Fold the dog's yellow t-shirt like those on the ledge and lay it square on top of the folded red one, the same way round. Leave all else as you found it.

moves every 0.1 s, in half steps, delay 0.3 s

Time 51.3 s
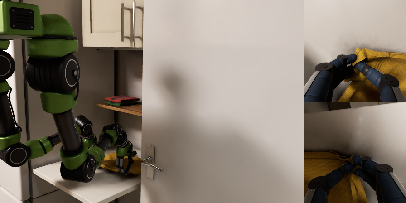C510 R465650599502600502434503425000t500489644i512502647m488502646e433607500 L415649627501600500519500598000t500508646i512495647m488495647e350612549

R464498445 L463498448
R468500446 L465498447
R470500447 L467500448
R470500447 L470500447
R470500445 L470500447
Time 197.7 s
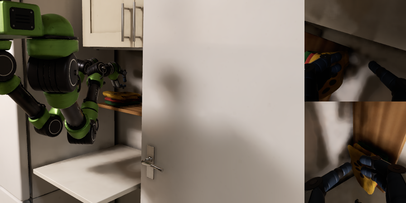C510 R462546655537559572469581450010t500488642i512514644m488515644e431582538 L427543694528559576512420558050t500534645i512467647m488467647e378590594

R548530541496494500500t500498500i500502500 L531530556494486519500
R543530539496494500500 L528530554487486521500
R539528537496494500500 L527528552482486523500
R534528533495494502500 L524528547480486522500
R528526531495494502500 L522526541480486522500
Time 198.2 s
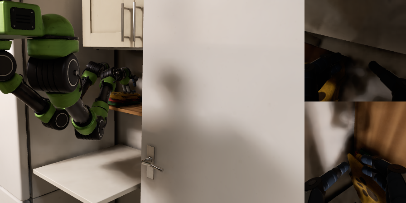C510 R473554665533561572470579446024t500479645i512520646m488519647e438577542 L434551707512565575517425563050t500534645i512467647m488467647e385581599

R523520524497494503500 L517520533484490517500
R517514518 L512514524488492514500
R508506507
L501500503
R499498497
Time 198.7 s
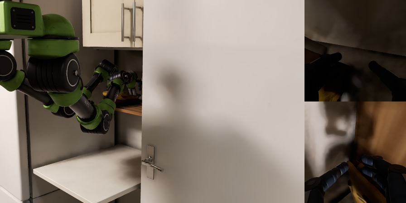C510 R480560672529564571471577442024t500479645i512520646m488519647e442572545 L438557717495576565521437575050t500534645i512467647m488467647e392568606

hold
hold
R503500499 L501502498497500501500
R504504500497500501500 L502506501497498503500
R506506502 L503510503494498504500
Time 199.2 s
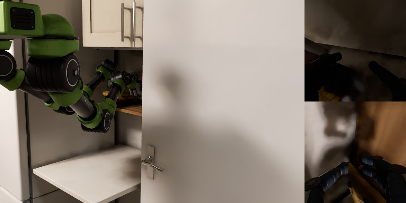C510 R480560673529564571472577442024t500479645i512520646m488519647e442572545 L438557718493576564521438576050t500534645i512467647m488467647e392567607

R507510505 L503514503493496506500
R506512507 L503516503491496505500
R506510507497500501500 L503516503491496507500
R504508506 L505514504491496507500
R503506503497500501500 L504510501491496507500
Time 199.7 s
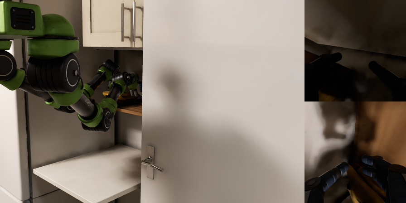C510 R481562675529565570471576441024t500479645i512520646m488519647e443570546 L438560719489579561522442579050t500534645i512467647m488467647e393564608

R499504502 L504510500490498504500
R497500503499500502500 L503504497492498503500
R492498503 L507504492493500501500
R490498504 L510502487
R489498506 L513500484496502499500
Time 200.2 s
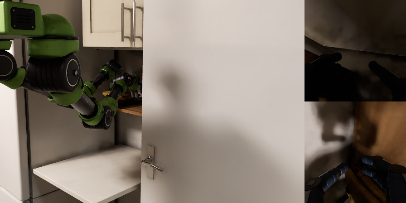C510 R481564676528567569471574440024t500479645i512520646m488519647e443568547 L439563720484583554522449583050t500534645i512467647m488467647e395559610

R489498506 L514498482
R487498506 L515498484
R487498506 L513496484
R490496504 L510496487
L507496488
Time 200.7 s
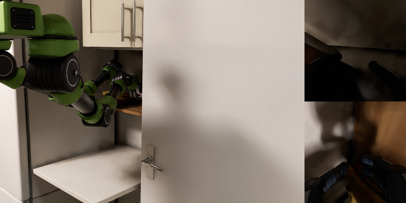C510 R479564679528567569470574440024t500479645i512520646m488519647e442567548 L442564718485584552522452585050t500534645i512467647m488467647e396558610

R496496500 L506498491
hold
Rm500501500
Rm500501500 Lm500497500
hold
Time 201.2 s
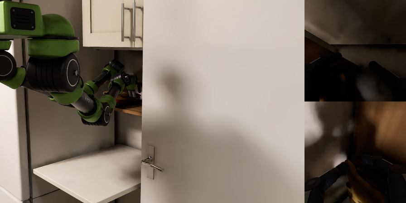C510 R478564680528567569470574440024t500479645i512520646m488519647e441565549 L443564716485584552523452584049t500534645i512467647m488469647e397558609

R499502497500500500500 L502498494m500496500
hold
Rm500502501 Lm500495500
Rm500503501
hold
Lm500495500
hold
Lm500494500
Rm500504501
hold
hold
Lm500494500
Rm500504502
hold
hold
hold
Rm500505501
hold
hold
hold
hold
Lm500494501
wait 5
Lm500495500
Rm500505502
hold
Rm500506502
R500502494 L500496496503500499500
R504500491 L498490495508502497500
R508496486503500499500 L494480493514504493500
R510490480m500505501 L489470491522506489500
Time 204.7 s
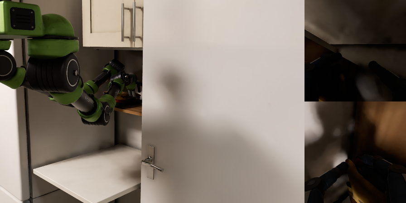C510 R477563680528567569471574440024t500479645i512520646m488520647e441565549 L443563716485584552523451584050t500534645i512467647m488467647e397558609

R509480471505500498500 L481462488525506486500m500498500
R502470464505500498500m500498499 L473458481526510483500m500502500
R492468456508502497500m500496498 L468458472525510482500m500504500
R483464450508504497500m500496499 L465462464523512479500
R472466446508506497500 L464466455522512479500
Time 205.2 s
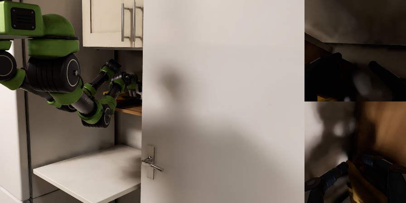C510 R479561677529565570471576441027t500479645i512520646m488525648e442569547 L441558716493577563522440577052t500534645i512467647m488463647e393567606

R464464440506508496500 L461470448521512476500
R457466440505510498500 L460470443516512476500
R452464442504508500500 L461470441511512478500
R448464447504506500500 L465468438506514481500
R447464450504506500500 L465468436504514484500
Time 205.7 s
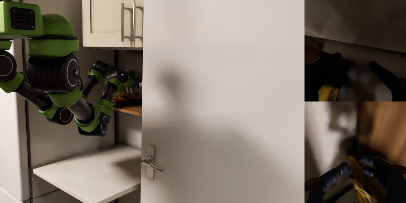C510 R474554666533561572471579446025t500479645i512520646m488521647e437578541 L434551708511565575517424563051t500534645i512467647m488466647e384582598

R457472461 L473472448503510488500
R475482477 L485482468
hold
R500500496
hold
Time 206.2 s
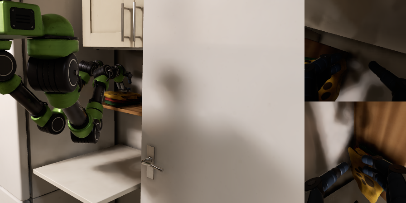C510 R464547656536558573469581450024t500479645i512520646m488520647e432582538 L427544696526559576512420558050t500534645i512467647m488466647e378589594

Rt500499500i500501500m500501500 Lt500501500i500499500
R487490488t500490500i500509500m500509500 L492490482500504496500t500505500i500495500m500496500
R467478474502502501500t500482500i500518500m500517500 L482480460502508490500
R454466464503504499500 L474470442502512486500
R447462459503506499500 L471466432502512486500
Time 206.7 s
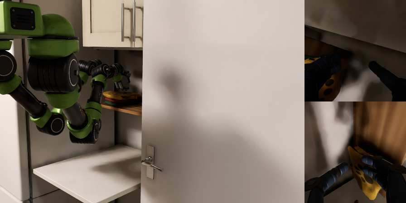C510 R463547656536559572469581450026t500478645i512521646m488521647e432582538 L427544695526559576512420558051t500535645i512466647m488466647e378589594

R451460461 L472462430500512489500
R454460464502504501500m500502500 L478464433499512493500
R459458468 L482464432498512495500
R460458471500504500500 L483464430497512497500
R462456472 L483466430497512497500
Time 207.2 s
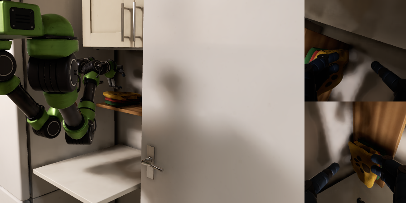C510 R454540649538558572468582452059t500461645i512538646m488537647e426582538 L422538683537556574510418557059t500539645i512462647m488463647e374593591

R464458472500504500500 L484466433497510497500
R469462476 L487470441497510497500
R477468482 L492474451
R486478488 L496482466498506499500
hold
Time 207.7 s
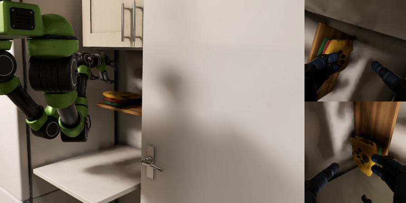C510 R445531643540557571467582453060t500461645i512538646m488538647e420580540 L419531669545556569512419558059t500539645i512462647m488462647e374593591

hold
hold
hold
hold
hold
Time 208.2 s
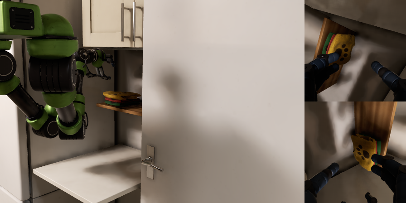C510 R443528642540557571466582453060t500461645i512538646m488538647e419579541 L418528664548556567513420558059t500539645i512462647m488462647e374592592

hold
hold
hold
hold
hold
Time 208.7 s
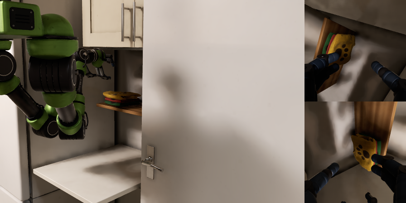C510 R443528642540557571466582453060t500461645i512538646m488538647e419579541 L418528664548556567513420558059t500539645i512462647m488462647e374592592

hold
hold
hold
hold
hold
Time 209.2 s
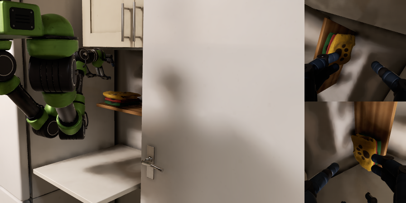C510 R443528642540557571466582453060t500461645i512538646m488538647e419579541 L418528664548556567513420558059t500539645i512462647m488462647e374592592

done
